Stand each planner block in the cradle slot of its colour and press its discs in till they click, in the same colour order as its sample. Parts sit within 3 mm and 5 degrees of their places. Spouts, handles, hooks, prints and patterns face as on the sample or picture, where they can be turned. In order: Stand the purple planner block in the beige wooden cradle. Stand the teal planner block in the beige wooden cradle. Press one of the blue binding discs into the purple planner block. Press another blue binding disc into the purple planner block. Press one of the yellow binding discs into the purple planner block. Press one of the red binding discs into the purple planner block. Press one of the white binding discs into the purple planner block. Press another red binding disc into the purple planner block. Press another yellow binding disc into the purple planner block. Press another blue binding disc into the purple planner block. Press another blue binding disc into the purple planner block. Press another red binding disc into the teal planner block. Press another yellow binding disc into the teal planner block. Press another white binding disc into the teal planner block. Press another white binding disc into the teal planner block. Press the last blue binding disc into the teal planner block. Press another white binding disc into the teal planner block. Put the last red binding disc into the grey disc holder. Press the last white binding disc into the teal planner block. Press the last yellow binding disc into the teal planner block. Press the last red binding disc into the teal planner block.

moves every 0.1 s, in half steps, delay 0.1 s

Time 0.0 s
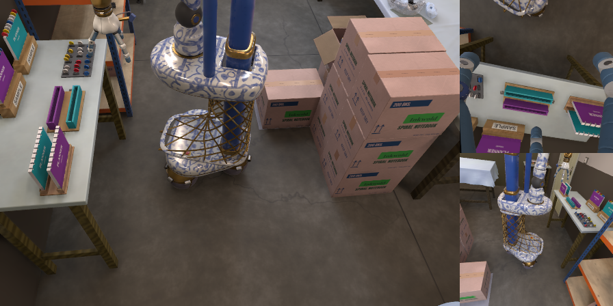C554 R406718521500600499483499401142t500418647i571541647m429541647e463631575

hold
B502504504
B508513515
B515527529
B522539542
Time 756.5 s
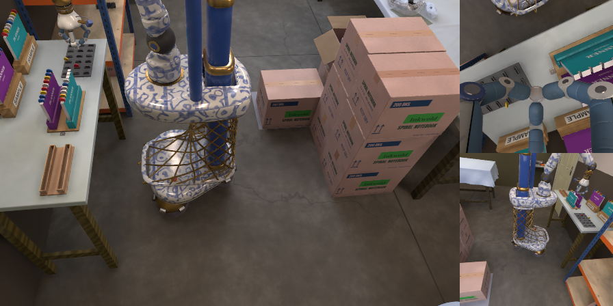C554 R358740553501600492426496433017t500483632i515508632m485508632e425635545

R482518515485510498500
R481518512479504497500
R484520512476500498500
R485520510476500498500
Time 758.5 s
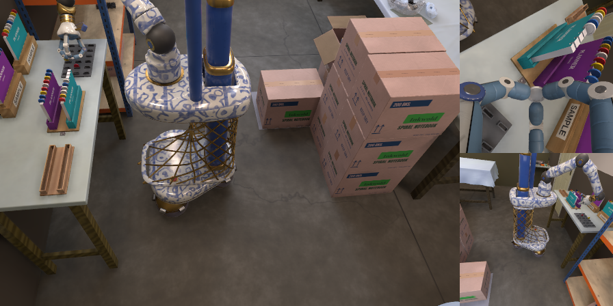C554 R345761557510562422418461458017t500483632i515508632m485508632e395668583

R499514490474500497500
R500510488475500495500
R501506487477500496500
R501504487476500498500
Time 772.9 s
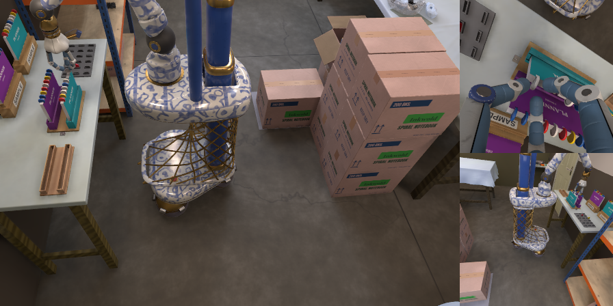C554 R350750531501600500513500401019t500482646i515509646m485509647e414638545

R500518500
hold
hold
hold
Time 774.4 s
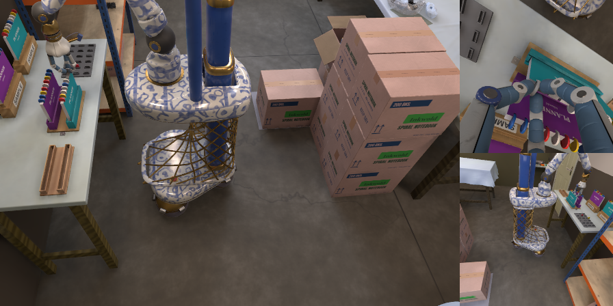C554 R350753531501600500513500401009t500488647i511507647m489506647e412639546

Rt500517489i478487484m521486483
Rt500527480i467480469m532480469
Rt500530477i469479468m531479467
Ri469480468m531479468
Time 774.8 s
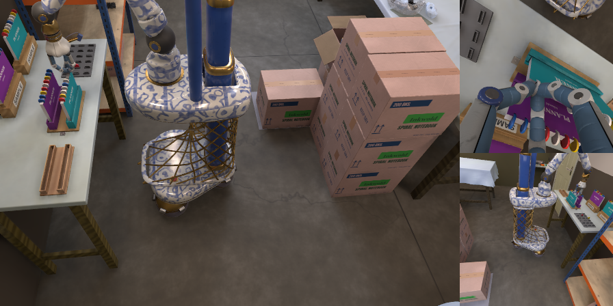C554 R350753531501600500513500401000t500491645i505505644m495505645e412639546

Rt500528479m532480467
hold
hold
R500490500
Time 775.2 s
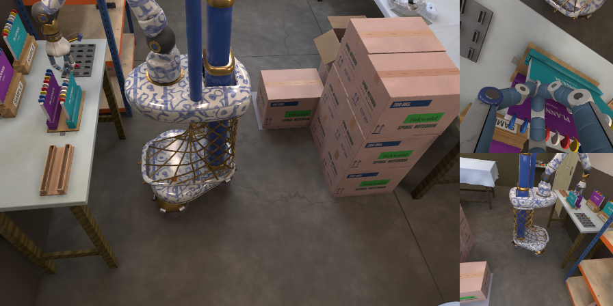C554 R350753531501600500513500401000t500492645i505506644m495505644e412639546

R500484500
R500486500
hold
hold
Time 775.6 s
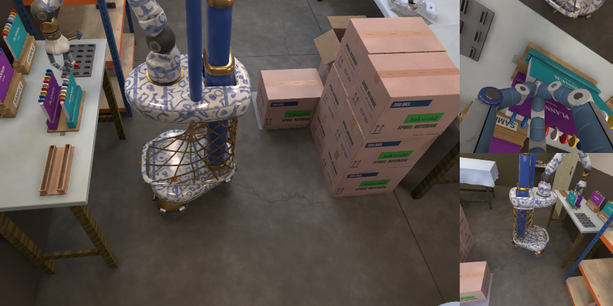C554 R350750531500600500513500401000t500492645i505506644m495505644e413639545

hold
R500490500
R500480496
R505482480
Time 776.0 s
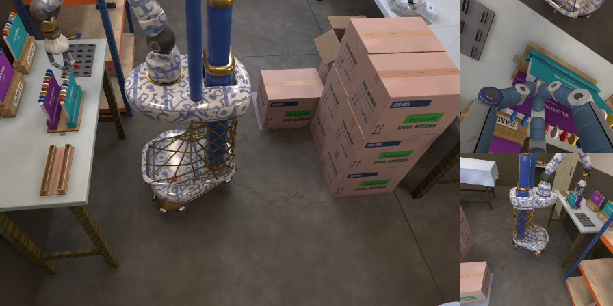C554 R350749531500600500513500401000t500492645i505506644m495505644e414639545

R506492465
R508500454
R507504456
R506510466
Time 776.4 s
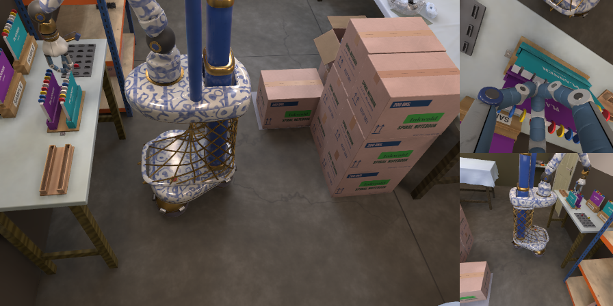C554 R351748524501600500513500401000t500492645i505506644m495505644e415638543

R501516482
R501512494
R500506500499500502500
hold
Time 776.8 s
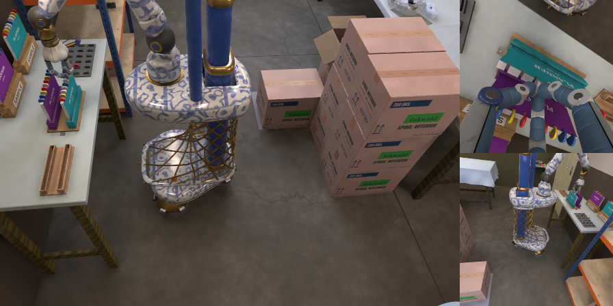C554 R352750520501600500513500401000t500492645i505506644m495505644e413639542

R500500500
hold
R499502502
R499504506
R500510504
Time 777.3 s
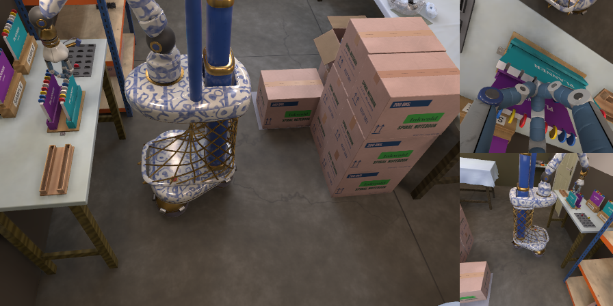C554 R351750520500600500513500401000t500492645i505506644m495505644e413639542

R499518502
R500522500
R500520500
R502520501
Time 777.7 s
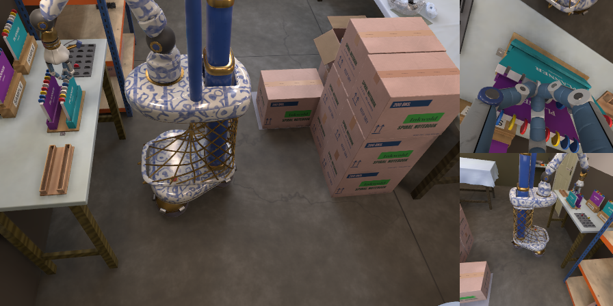C554 R351753521500600500513500401000t500492645i505506644m495505644e411640542

R500526500
hold
hold
R500514500
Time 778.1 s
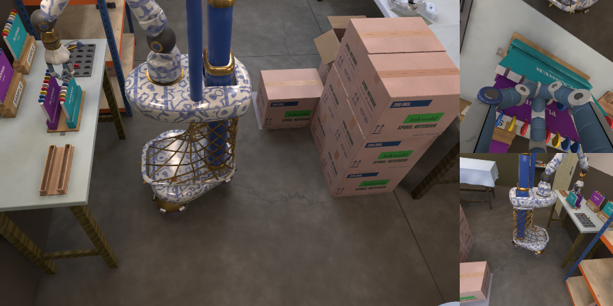C554 R351754521499600500513500401000t500492644i505506643m495506644e411640542

R503506499t500521486i476483478m525483477
R501504498t500508496i491494494m510493494
Rt500499500i500501500m500501500
R500504500i501501500m499501500
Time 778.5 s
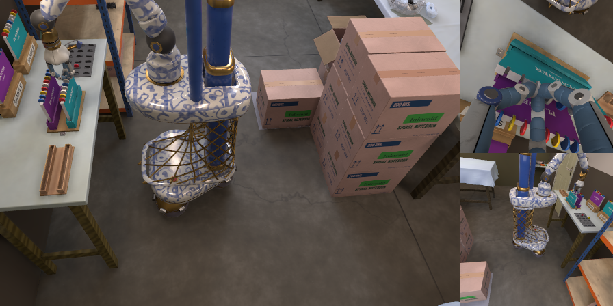C554 R351753521500600500513500401001t500491645i505506644m494506645e411640542

Rt500499500i501501500
Rt500498500i501500500m498501500
Rt500497500i502501500m497501500
R500504500t500497500
Rt500497500
Rt500497500
R500500500t500497501m498501501
R500490500
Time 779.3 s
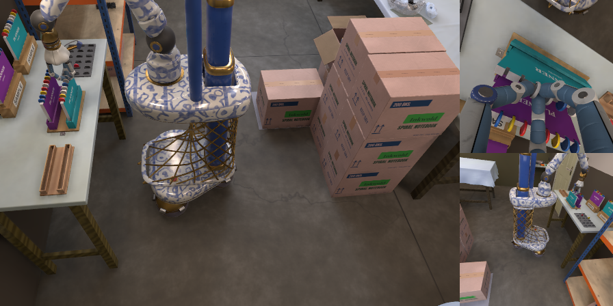C554 R351754521500600500513500401007t500488643i508508644m492508644e411640542

R499478502i502501500m498501501
R499470502t500501500
R501472503t500499501i504500501m496501501
R501484503t500498502i505500502m495501502
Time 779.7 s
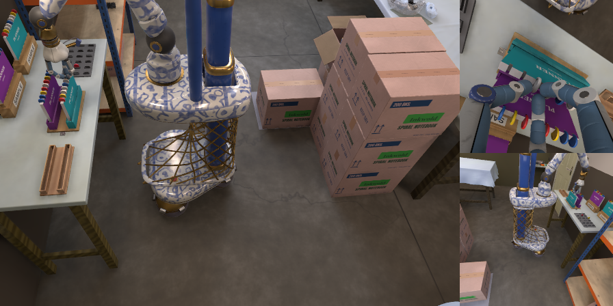C554 R351750521500600500513500401010t500486644i509509644m491508644e413639542

Rt500497502
Ri503500502m497500501
Rt500501501i500499502m500498501
Rt500504501i498498501m503497501
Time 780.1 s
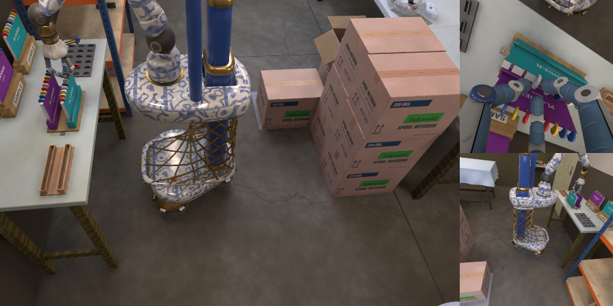C554 R351748521500600500513500401017t500483646i514509646m486509646e415638542

Rt500505500i496497500m504497500
Rt500506500i495497500m505497500
Rt500506500i495497500m505497500
Rt500505500i495497500m505497500
